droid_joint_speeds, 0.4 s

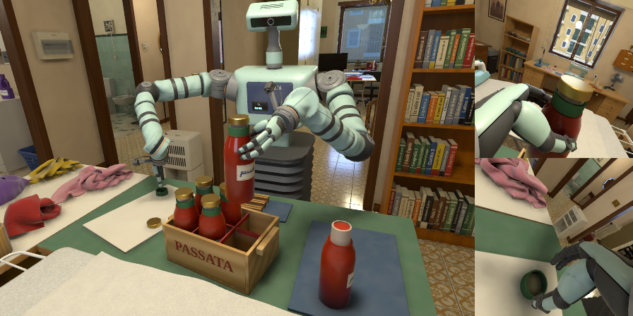R joints 76 63 -93 95 -127 121 -33, 403 -340 62, -1 2 -100, -79 -61 0, 55, tips 12 6 105, 18 73 105, 3 73 105. L joints 55 31 -18 95 49 -71 114, 663 106 335, 46 -78 -42, -86 -50 0, 58, tips 12 -5 104, 16 -74 106, 2 -76 106. Torso joints 281. Base. Camera 1214 334 534, -86 -37 -36, -38 92 -3

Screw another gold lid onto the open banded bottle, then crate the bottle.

[0.00, 0.01, 0.00, 0.01, 0.00, 0.00, 0.00, 0.32, 0.000, 0.000, 0.000, 0.000, 0.000, 0.000, 0.000, 0.000, 0.000, -0.13, -0.07, -0.08, -0.34, -0.20, 0.52, -0.29, 0.46, 0.000, 0.000, 0.000, 0.000, 0.000, 0.000, 0.000, 0.000, 0.000, -0.002, 0.000, 0.000, 0.000]
